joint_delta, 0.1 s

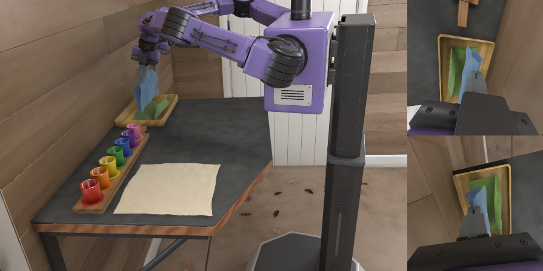R joints 114 26 61 67 -48 -78 -46, 679 -167 179, 30 8 -95, -92 -22 -31, 2. L joints 112 3 66 60 77 89 -49, 639 7 179, 31 8 -95, 92 22 32, 2. Torso joints 751. Base. Camera -93 1148 540, 36 -83 -42, -93 -36 -8

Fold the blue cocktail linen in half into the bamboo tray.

R461455514399486535446501 L472459488404485476473501 B500500500
